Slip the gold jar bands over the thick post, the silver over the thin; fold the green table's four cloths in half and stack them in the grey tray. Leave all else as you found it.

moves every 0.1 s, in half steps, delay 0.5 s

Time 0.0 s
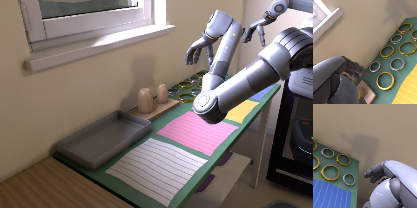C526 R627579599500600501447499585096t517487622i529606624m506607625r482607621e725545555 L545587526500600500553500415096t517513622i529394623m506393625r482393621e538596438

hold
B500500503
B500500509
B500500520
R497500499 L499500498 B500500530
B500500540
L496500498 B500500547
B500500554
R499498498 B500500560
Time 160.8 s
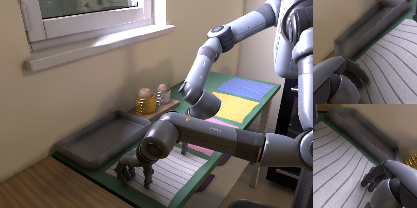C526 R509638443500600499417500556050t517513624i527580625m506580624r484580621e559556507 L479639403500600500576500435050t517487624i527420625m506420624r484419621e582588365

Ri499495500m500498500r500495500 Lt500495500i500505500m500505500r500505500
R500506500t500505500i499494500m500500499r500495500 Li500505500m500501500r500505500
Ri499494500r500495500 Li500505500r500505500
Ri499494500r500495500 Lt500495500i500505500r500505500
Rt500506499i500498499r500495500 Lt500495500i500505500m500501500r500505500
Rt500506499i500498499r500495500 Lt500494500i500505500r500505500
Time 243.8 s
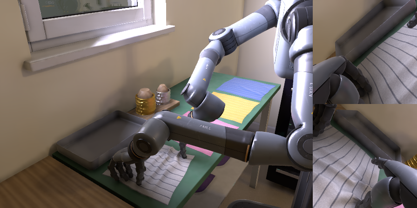C526 R511638437500600500417500556096t519518627i533641599m506650604r478642599e560558502 L473639406500600500577500436025t517485624i524443625m506442624r485422621e575585364

R514506492
R513506490
R513506490501500497500t500493499
R513506490
R513506490t500494499
R514504492
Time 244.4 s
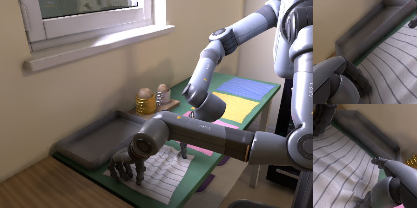C526 R512637437500600499417500556096t519521627i533641599m506650604r478642599e560558502 L473639406500600500577500436025t517485624i524444625m506442624r485422621e575586364

R513504490499500498500
R511506491t500494500
R511504491
R513504490499500498500
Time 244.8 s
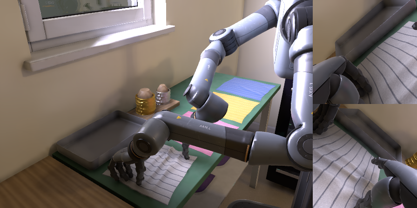C526 R514638435501600499417502556096t519521627i533641599m506650604r478642599e560558501 L473639406500600500577500436025t517485624i524444625m506442624r485422621e575586364

R513506490t500493500
R511506491
R513504490499498498500t500493500
R514506489
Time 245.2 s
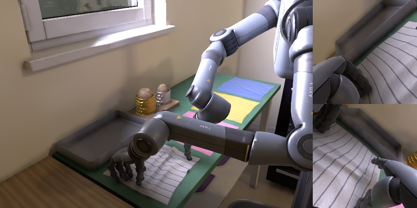C526 R516638434502600499417502556096t518522627i533641599m506650604r478642599e561558501 L473639406500600500577500436025t517485624i524444625m506442624r485422621e575586364

R511506491
R514504492499500498500
R514504492
R508504493
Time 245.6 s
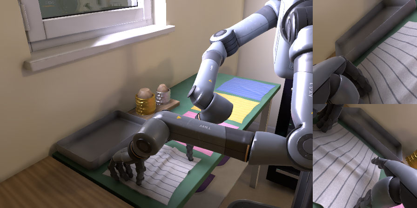C526 R517638433503600498418503557096t518525627i533641599m506650604r478642599e561558500 L473639406500600500577500436025t517485624i524444625m506442624r485422621e575585364

hold
hold
R503498498 L500494500
R503490498 L500488500
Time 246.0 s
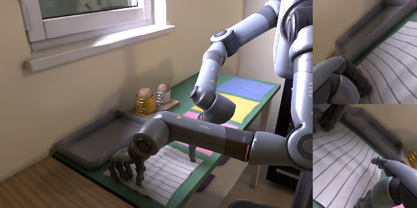C526 R520638431504600497417505556096t519524627i533641599m506650604r478642599e561559500 L473639406500600500577500436025t517485624i524444625m506442624r485422621e575586364

R502486499 L499484498
R500484500 L500484500
L500490500
L500496500
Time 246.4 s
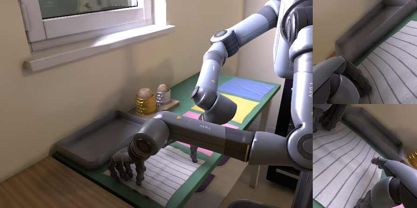C526 R520638430504600497417505556096t518523627i533641599m506650604r478642599e561559499 L473639406500600500577500436025t517485624i524443625m506442624r485422621e575586364

hold
R500500500t500500499i499493507m500490509r501491508 Lt500493500i500495500m500495501r501506500
R494500506t498500497i495451526m500430522r506436522 L502500499t500494500i501484500m500485500
R484500512t498498497i494444525m500434520r506437520 L505500497t500499500i502482500m500482500r500501500
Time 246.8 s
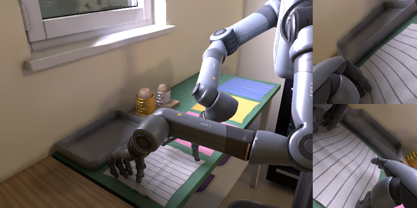C526 R521635430504600497417505556096t518517627i533641599m506650604r478642599e560557500 L473636406500600500577500436026t517485624i524443625m506442624r485422621e575585363

R471500522499500498500t499499498i495455515m500451508 L510500494
R462498530t500502499i497474502m500481498r501485499 L514502492
R458498532499500498500t500502498 L514502492
R460500531t500498497r500498500 L514500492
R467500527t500498499 L512500493
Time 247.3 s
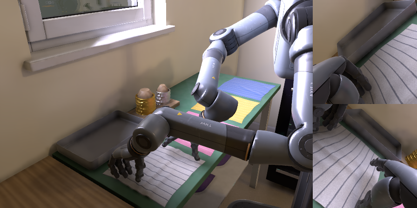C526 R520635430504600497417505556096t518516626i532628610m506631618r480625613e560557500 L473635406500600500577500436027t517481624i525437625m506437625r485426621e575585363

R475500520t500499499 L509502492
R486500511499500498500
L502500499
hold
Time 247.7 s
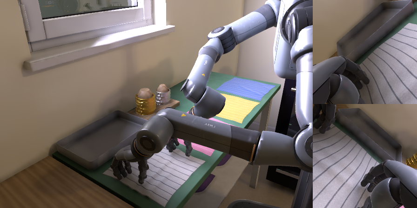C526 R512635436505600496417506556043t517519625i526578625m506578625r485577621e559556504 L476636404500600500577500436042t517483624i526424625m506424624r485424621e578584362

R500500500
hold
hold
hold
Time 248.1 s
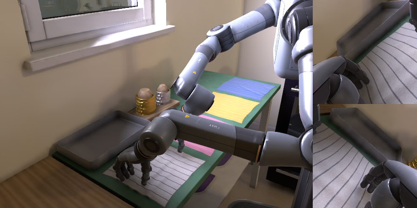C526 R507635441506600496417507556043t517517624i526576624m506577625r485576621e558555506 L478636403500600500577500436042t517483624i526424625m506423624r485424621e580584361

L500502500
R504508500 L500508500499500498500
R503516498 L502516499
R502516499 L502518499
R502514499 L501516502
R502510499 L501512502
R502510499500500500500
R500508500 Li500499500
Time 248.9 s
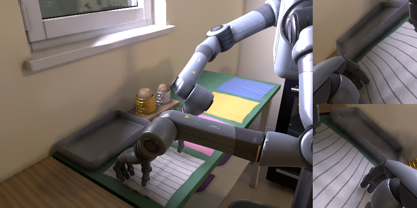C526 R507635441506600496417507556043t517517623i526576624m506577625r485576621e558555506 L478637402500600499577499436042t517483624i526424625m506423624r485424621e580584361

hold
Ri500500501m500499501
Li500498500m500499501
Lt501499500
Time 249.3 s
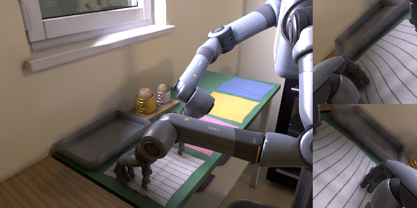C526 R507637440505600496417507556043t517517623i526577624m506577624r485576621e559556505 L478639402500600499577500436042t516483624i526425625m506424624r485424621e580584362

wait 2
Li500498501
R503508498
R505508497
R507508496m500499500 Lm500498501
R509508495
R508506493i500498499 Li500497500
R508508493m500496499
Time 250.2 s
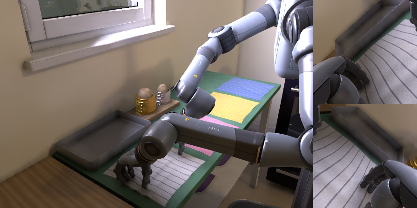C526 R507637440504600497417506556042t517517623i526576625m506576625r485576621e559556505 L478639402500600499577500436042t516483624i526424624m506424624r485424621e580585362

R508508493i500496499
R509506492
R509506492i500498500m500495500 Li500497501m500497501
R508506493m500496500 Li500496501
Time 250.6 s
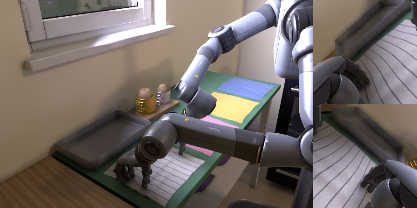C526 R508637440504600497417505556045t517517623i526579625m506578625r485576621e559556505 L478639402500600499577500436042t517483624i526425625m506424625r485424621e580585362

R508508493i500495500
R508508493i499493500
Rm500501500
Ri499490499m500502500
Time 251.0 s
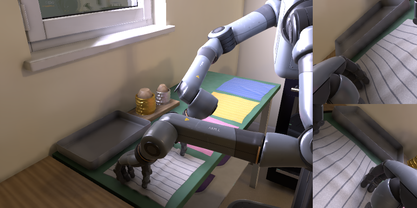C526 R509637439505600497417506556043t517517623i526578624m506577624r485576621e559556504 L478639402500600499577500436042t517483624i526425625m506424624r485424621e580585362

Ri499489499m500503500
Ri499488499 Li500496500
Ri499488499
Rt500503500i500497499m500496500r500496500 Li500495500m500497501
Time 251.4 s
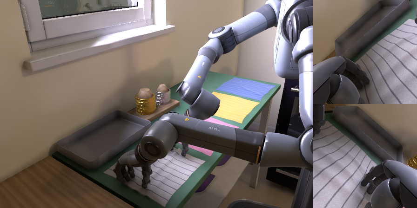C526 R510637439504600497418505556043t517517623i527581625m506574624r485576621e559556504 L478639402499600499577500436042t517483624i526424625m506424625r485424621e580585362

R506508494t500504500i500501500r500495500
R508506493m500495500r500495500
Rt500504500m500495500r500495500 Lt499500500
R504506495i500499500m500495500r500495500 Lm500497501
R503506493t500503500i500499500m500495500r500495500
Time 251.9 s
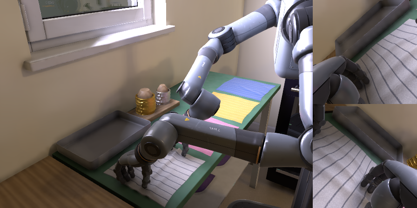C526 R510637438504600497418505556043t517517623i526578625m506576624r485576621e559556504 L478639402500600499577500436042t517483624i526424625m506424625r485424621e580585361

Rt500503500i500499500m500495500r500495500 Li500497500
R501506495t500503500i500499500m500495500r500495500 L500510500
Rt500503500i500499500m500495500r500495500 Lt500501500
Rt500503500i500499500m500495500r500495500
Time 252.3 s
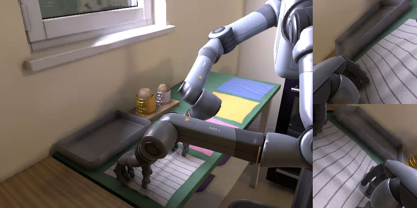C526 R511637438504600497418506556038t517522623i527583625m506570624r485570621e559556504 L478639402499600499577500436042t517482624i526423625m506424625r485424621e580585361

Rt500503500i500499500m500495500r500495500 Li500499501
Rt500503500m500495500r500494500
Rt500503500i500499500m500495500r501494500
Rt500503500m500495500r501494500 Li500499500m500497501
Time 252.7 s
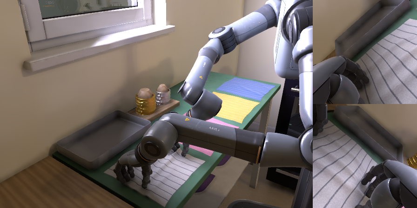C526 R512637438505600497418506557033t517525623i527585625m506564624r486564621e559556503 L478639402500600499577500436043t517483624i526422625m506424625r485424621e580585362

Rt500503500m500495500r501494500
R501506497t499503500m500494499r501494500
Rt499504500m500494499r500495499 Li500499500
Rt500504500m500494499 Li500500499
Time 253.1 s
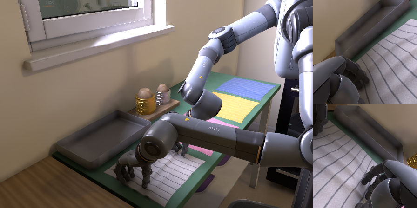C526 R512637438505600497418506557027t517528623i527585624m506559625r487557621e559556503 L478639402500600499577500436043t517483624i526423625m506424625r485424621e580585361

Rt500504500m500494499 Li500501500
Rt500504500m500499499 Lt500499500
Rt500504500 Lt500499500
Rt500504500 Lm500496501
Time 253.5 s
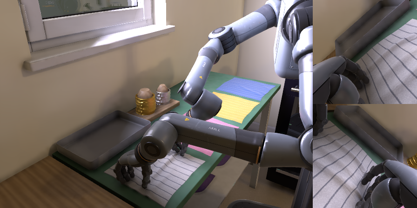C526 R512637438505600497418506557021t517532623i527585624m506554625r487550621e559556503 L478639402500600499577500436043t517483624i526423625m506424625r485424621e580585361

Rt500504500
Rt500504500
Rt500505500
Li500501500
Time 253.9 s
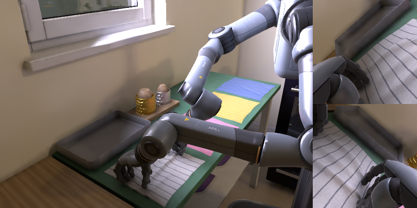C526 R512637438505600496418506556015t517536624i527584624m506553625r487548621e559556503 L478639403500600499577500436043t517483624i526423625m506424624r485424621e580585362

Rt500505499i499490500
Ri499491501 Li500502500
Ri499491501 Lt501499500
Ri499490501
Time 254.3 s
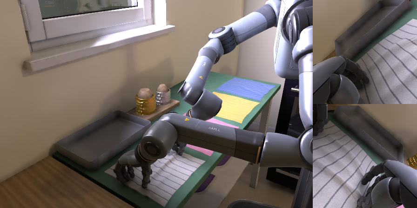C526 R512637437505600496418506556013t517540624i527585624m506554625r487548621e559556503 L478639402500600499577500436043t517483624i526423625m506424625r485424621e580585362

Rt499502500i499489500
Ri499488500 Li500502500
Ri499487499
Ri499486499 Lt500499500
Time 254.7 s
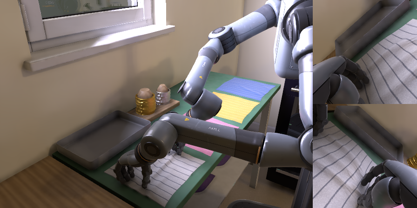C526 R511637438505600496418506556008t518543624i527582625m506554625r487548621e559556503 L478639402500600499577500436043t517483624i526423625m506424624r485424621e580585362

Ri499486499
Ri499487499 Li500503500
hold
Lm500496501
hold
